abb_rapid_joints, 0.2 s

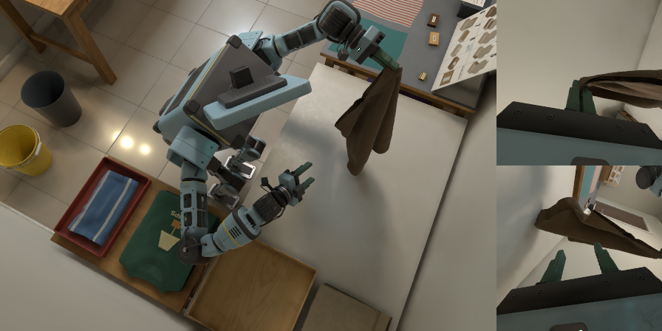R joints 105 64 -44 123 116 -47 42, 479 -142 306, 31 91 -29, -42 40 81, 54. L joints 158 25 -57 84 -122 90 -49, 574 138 615, 96 -15 -24, -23 9 -97, 3. Torso joints 296. Base. Camera 556 -629 1543, -21 31 -93, 88 47 -4
T_ROB_R: MoveAbsJ [104.5,63.5,-43.8,122.6,116.1,-47.2,42.0], vmax, fine, tool0;
T_ROB_R: g_MoveTo 54.2;
T_ROB_L: MoveAbsJ [157.9,25.4,-57.0,84.4,-122.5,90.0,-49.2], vmax, fine, tool0;
T_ROB_L: g_MoveTo 3.1;
Set_torso [296.3];
Set_base [0.0,0.0,0.0];

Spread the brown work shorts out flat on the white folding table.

T_ROB_R: MoveAbsJ [104.7,64.1,-44.7,124.9,112.6,-45.1,37.6], vmax, fine, tool0;
T_ROB_L: MoveAbsJ [158.9,24.1,-59.2,83.4,-125.4,92.2,-46.4], vmax, fine, tool0;
T_ROB_L: g_MoveTo 0.0;
Set_torso [297.9];
